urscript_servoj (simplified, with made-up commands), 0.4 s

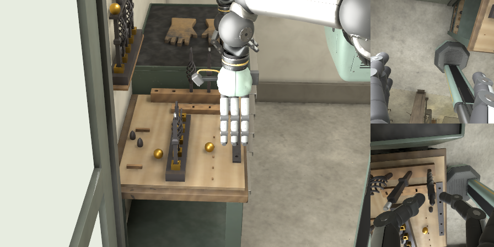R joints 121 79 -134 113 -78 2 -57, 392 -459 1083, -5 1 -100, -100 4 5, 22, tips 0 -21 145, 23 102 130, 0 19 147, -23 103 129. L joints 154 58 -142 127 -78 28 -123, 408 337 1269, 0 0 -100, 0 -100 0, 126, tips 0 76 145, 23 -74 147, 0 -74 147, -23 -74 147. Torso joints 922. Base. Camera 479 1578 2025, 3 -85 -52, -100 -3 -1
right: servoj([2.1114, 1.3840, -2.3320, 1.9661, -1.3630, 0.0367, -0.9908])
right: rq_move(211)
right: set_thumb([0.000, -0.021, 0.145])
right: set_index([0.023, 0.102, 0.130])
right: set_middle([0.000, 0.019, 0.147])
right: set_ring([-0.023, 0.103, 0.129])
left: servoj([2.6936, 1.0037, -2.4777, 2.2106, -1.3591, 0.4822, -2.1426])
left: rq_move(0)
left: set_thumb([0.000, 0.076, 0.145])
left: set_index([0.023, -0.074, 0.147])
left: set_middle([0.000, -0.074, 0.147])
left: set_ring([-0.023, -0.074, 0.147])
set_torso([0.922])
set_base([0.000, 0.000, 0.0000])

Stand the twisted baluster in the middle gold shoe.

right: servoj([2.0603, 1.3743, -2.3437, 1.9514, -1.3035, 0.0123, -0.9971])
right: rq_move(239)
right: set_thumb([0.000, -0.014, 0.145])
right: set_index([0.023, 0.102, 0.129])
right: set_middle([0.000, 0.011, 0.147])
right: set_ring([-0.023, 0.102, 0.130])
set_base([0.000, 0.000, -0.0003])
